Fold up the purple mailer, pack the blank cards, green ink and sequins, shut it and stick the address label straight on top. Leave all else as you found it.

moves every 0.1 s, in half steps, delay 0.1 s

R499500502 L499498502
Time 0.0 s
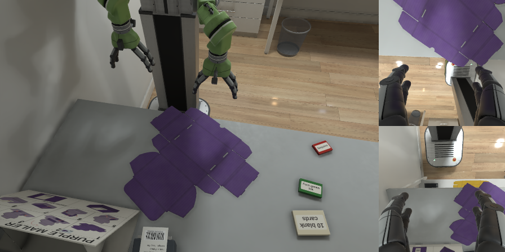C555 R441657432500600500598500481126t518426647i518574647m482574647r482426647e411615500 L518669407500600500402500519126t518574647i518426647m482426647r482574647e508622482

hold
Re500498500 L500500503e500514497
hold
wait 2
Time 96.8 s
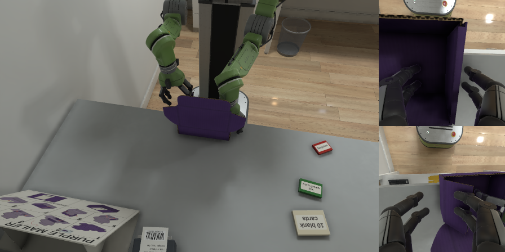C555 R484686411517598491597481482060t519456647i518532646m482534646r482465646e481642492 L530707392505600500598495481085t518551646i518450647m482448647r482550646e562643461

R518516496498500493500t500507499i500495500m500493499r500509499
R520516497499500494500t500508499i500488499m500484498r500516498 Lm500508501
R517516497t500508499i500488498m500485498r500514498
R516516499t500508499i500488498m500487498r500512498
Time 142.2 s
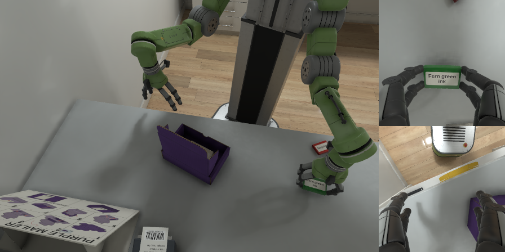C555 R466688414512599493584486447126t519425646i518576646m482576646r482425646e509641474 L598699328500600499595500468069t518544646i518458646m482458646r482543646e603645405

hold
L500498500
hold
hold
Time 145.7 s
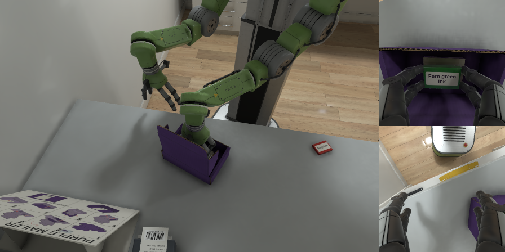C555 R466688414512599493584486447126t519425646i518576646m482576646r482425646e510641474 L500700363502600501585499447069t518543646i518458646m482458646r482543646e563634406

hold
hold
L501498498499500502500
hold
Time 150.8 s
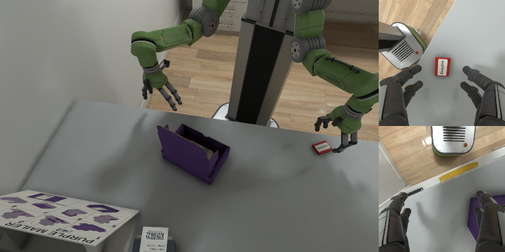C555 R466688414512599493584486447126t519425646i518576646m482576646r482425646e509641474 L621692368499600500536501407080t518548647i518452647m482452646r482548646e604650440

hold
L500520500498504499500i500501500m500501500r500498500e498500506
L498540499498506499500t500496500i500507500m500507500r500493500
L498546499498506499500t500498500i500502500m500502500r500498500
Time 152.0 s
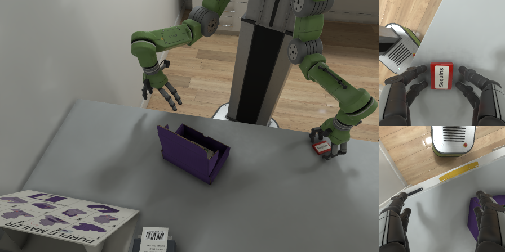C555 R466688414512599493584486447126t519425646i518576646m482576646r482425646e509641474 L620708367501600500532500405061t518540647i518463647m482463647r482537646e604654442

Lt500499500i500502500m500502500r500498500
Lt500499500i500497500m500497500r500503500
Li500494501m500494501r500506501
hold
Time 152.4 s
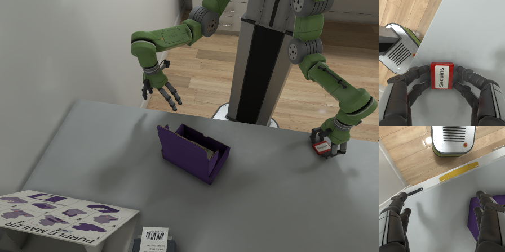C555 R466688414512599493584486447126t519425646i518576646m482576646r482425646e509641474 L620708367501600500532500405054t518536646i518466646m482466646r482534646e604654442

Lt500498500i500502500m500502500r500498500
Lt500497500i500505500m500505500r500495500
Lt500493499i500512498m500511498r500489498
Lt500498500i500502500m500502500r500498500
Lt500494499i500508499m500508499r500492499
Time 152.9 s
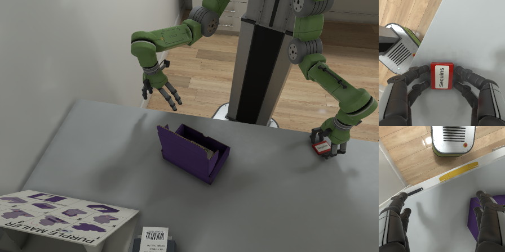C555 R466688414512599493584486447126t519425646i518576646m482576646r482425646e509641474 L620708367501600500532500405044t518531646i518471646m482471646r482530646e604654442

Lt500490498i500512497m500513497r500487497
Lt500486497i500519495m500519495r500481495
Lt500488497
hold
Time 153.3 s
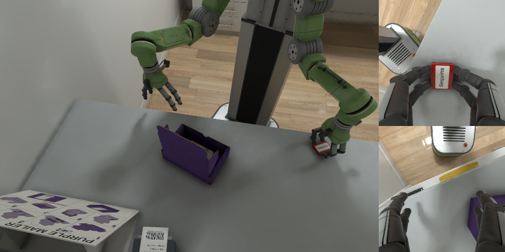C555 R466688414512599493584486447126t519425646i518576646m482576646r482425646e509641474 L620708367501600500532500405040t518529646i518473646m482472646r482528646e604654442

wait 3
L502494501
L502476501
L500458503
L500448503
L502450501
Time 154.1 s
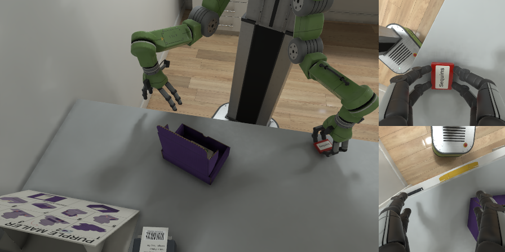C555 R466688414512599493584486447126t519425646i518576646m482576646r482425646e509641474 L620703367501600500532500405040t518529646i518473646m482472646r482528646e604653442

L502470501
hold
hold
hold
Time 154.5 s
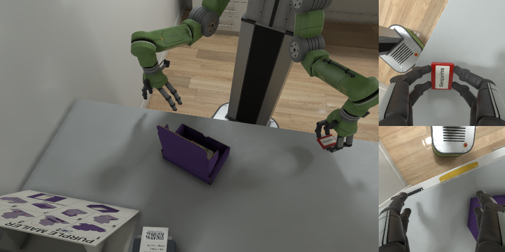C555 R466688414512599493584486447126t519425646i518576646m482576646r482425646e509641474 L620696367501600500532500405040t518529646i518473646m482472646r482528646e604651441

hold
hold
L488458499499496502500
L473426493499492502500
L445442484500486500500
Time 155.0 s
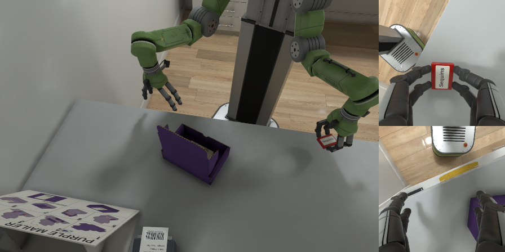C555 R466688414512599493584486447126t519425646i518576646m482576646r482425646e509641474 L619693367500600500533500406040t518529646i518473646m482472646r482528646e604649440

L418474477500478500500
L406492473500474500500
L404498472502474501500
L404498469500474503500
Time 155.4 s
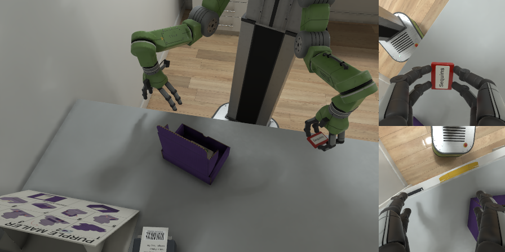C555 R466688414512599493584486447126t519425646i518576646m482576646r482425646e509641474 L603685362501600500547499411040t518529646i518473646m482472646r482528646e605644436

L404498469499472502500
L404498472499472502500
L404498472499474502500
L401498472499474502500
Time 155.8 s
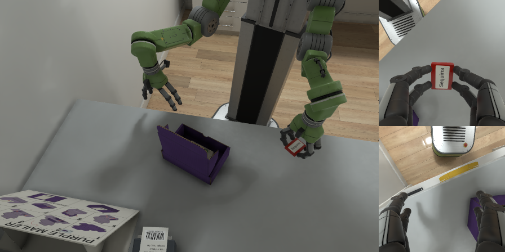C555 R466688414512599493584486447126t519425646i518576646m482576646r482425646e509641474 L582685355502600500564499423040t518529646i518473646m482472646r482528646e603640427

L402498471499474502500
L403498474498474503500
L402498478498474503500
L402498492499480502500
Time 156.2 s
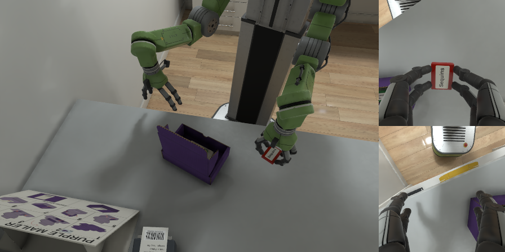C555 R466688414512599493584486447126t519425646i518576646m482576646r482425646e509641474 L561685348502600500578499437040t518529646i518473646m482472646r482528646e595637415

L403498511499486502500
L406496533498492503500
L413498548
L415498555500498503500
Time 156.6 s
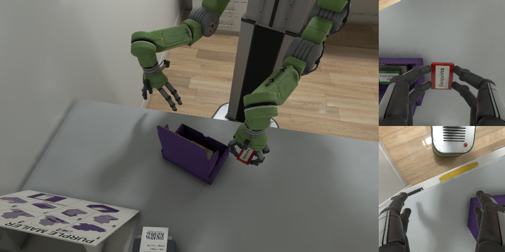C555 R466688414512599493584486447126t519425646i518576646m482576646r482425646e509641474 L539685350502600500584499446040t518529646i518473646m482472646r482528646e586634410

L416498557
L415500555
L416502547
L413508523
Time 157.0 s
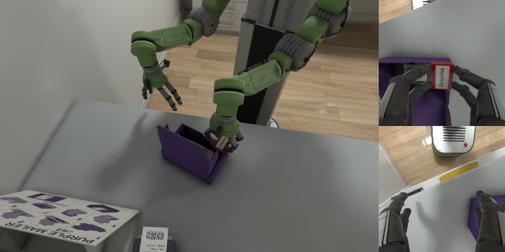C555 R466688414512599493584486447126t519425646i518576646m482576646r482425646e509641474 L520685362501600500585499447040t518529646i518473646m482472646r482528646e578632412

L415520497
L431542479
L453558473
L479552482
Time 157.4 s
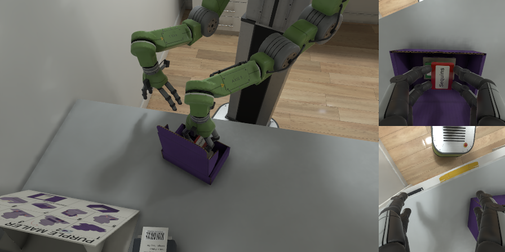C555 R466688414512599493584486447126t519425646i518576646m482576646r482425646e509641474 L502691363502600501585499447040t518529646i518473646m482472646r482528646e565629407

L498536493
L506518499
L504506501
hold
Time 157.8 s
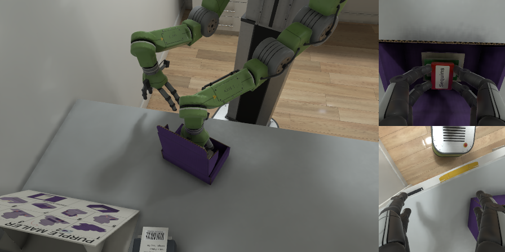C555 R466688414512599493584486447126t519425646i518576646m482576646r482425646e510641474 L499699361501600501585499447040t518529646i518473646m482472646r482528646e562630405

hold
hold
hold
L504498501
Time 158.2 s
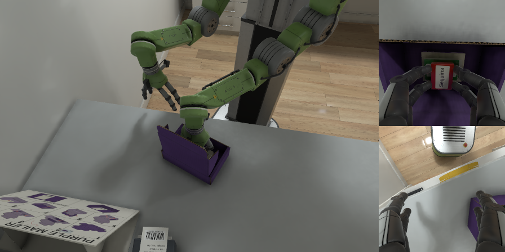C555 R466688414512599493584486447126t519425646i518576646m482576646r482425646e509641474 L499700360501600500585500447040t518529646i518473646m482472646r482528646e562630405

L506498499
hold
hold
hold
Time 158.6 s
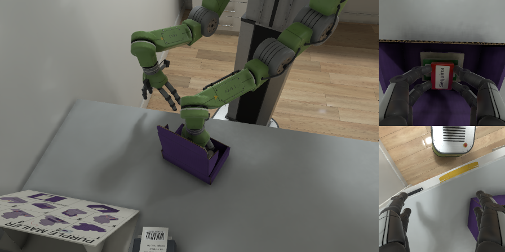C555 R466688414512599493584486447126t519425646i518576646m482576646r482425646e509641474 L499700360501600500585500447040t518529646i518473646m482472646r482528646e562631404

L502498501
hold
Lt500494499i500509498m500509498r500491498
Lt500501500i500501500m500501500r500499500
Li500499500m500499500r500501500
Lt500501500i500498500m500498500r500501500
Lt500502500i500498500m500498500r500502500
Lt500503500i500498500m500498500r500502500
Lt500502500i500498500m500498500
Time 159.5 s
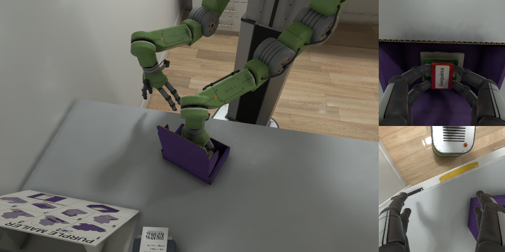C555 R466688414512599493584486447126t519425646i518576646m482576646r482425646e509641474 L499700360501600500585500447045t518531646i518470646m482470646r482531646e562631405

Li500497500m500498500r500502500
Lt500504500i500494500m500494500r500506500
Lt500505500i500494500
hold
L502496501
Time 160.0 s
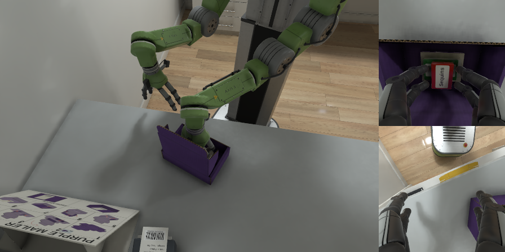C555 R466688414512599493584486447126t519425646i518576646m482576646r482425646e509641474 L499700360500600500585500447055t518536646i518465646m482465646r482536646e562631405

L504474505
L509434511
L511406513496500502500
L509398509491500506500
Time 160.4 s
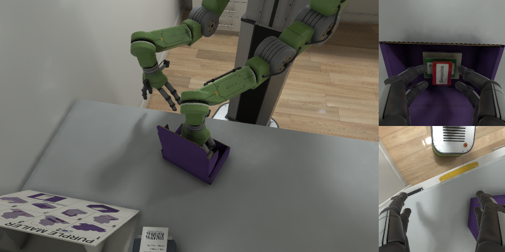C555 R466688414512599493584486447126t519425646i518576646m482576646r482425646e509641474 L500693361500600500585500447059t518538646i518463646m482463646r482537646e563629406

L504398505487500508500
L502398501484500508500
L501398498483500510500
L501398498483500510500
